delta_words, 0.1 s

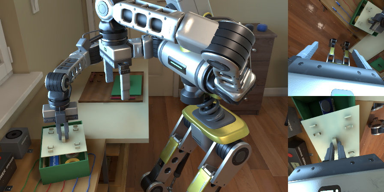R -295 588 833, -5 100 -1, 96 5 26, 11. L -78 330 695, 0 100 0, -43 0 90, 110. Base. Camera 698, -1 46 89, 100 2 0

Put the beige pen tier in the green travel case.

R left 2 down 9 near 19 ccw 1 close 11 L right 0 B500500500
